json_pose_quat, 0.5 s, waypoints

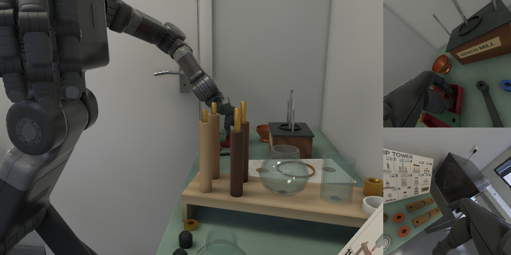R 287 -500 349, 0 0 -100, 50 -87 0, 96, tips 15 -12 123, 21 106 124, 4 106 125, -13 107 122, -28 104 102. L 413 361 36, 1 14 -99, -82 -57 -9, 9, tips 14 -35 124, 23 -58 125, 6 -59 125, -10 -43 55, -22 -42 51. Base. Camera 440 -759 377, -15 95 -26, 99 15 -3
{"right": {"position": [0.287, -0.500, 0.349], "rotation": [0.002, -0.966, -0.260, 0.001], "gripper": 0.096, "thumb": [0.015, -0.012, 0.123], "index": [0.021, 0.106, 0.124], "middle": [0.004, 0.106, 0.125], "ring": [-0.013, 0.107, 0.122], "little": [-0.028, 0.104, 0.102]}, "left": {"position": [0.413, 0.361, 0.036], "rotation": [0.063, -0.886, 0.459, 0.026], "gripper": 0.009, "thumb": [0.014, -0.035, 0.124], "index": [0.023, -0.058, 0.125], "middle": [0.006, -0.059, 0.125], "ring": [-0.010, -0.043, 0.055], "little": [-0.022, -0.042, 0.051]}, "base": [0.000, 0.000, 0.000]}

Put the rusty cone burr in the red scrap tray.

{"left": {"position": [0.413, 0.361, 0.037], "gripper": 0.014, "thumb": [0.014, -0.031, 0.124], "index": [0.023, -0.061, 0.125], "middle": [0.006, -0.062, 0.125], "ring": [-0.010, -0.043, 0.056]}}
